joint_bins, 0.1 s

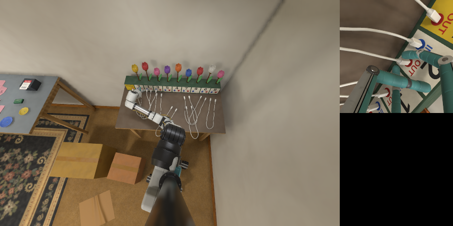R joints 11 24 7 86 -14 -84 65, 500 -664 891, 16 -62 -77, 19 -74 64, 47, tips 0 54 154, 16 9 200, -16 8 200. Torso joints 489. Base. Head -72 66. Camera -6 -67 1991, 12 -38 -92, -95 -31 0

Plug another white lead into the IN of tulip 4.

122 128 132 139 130 124 124 68 128 128 128 128 128 128 128 128 128 128 128 128 128 128 128
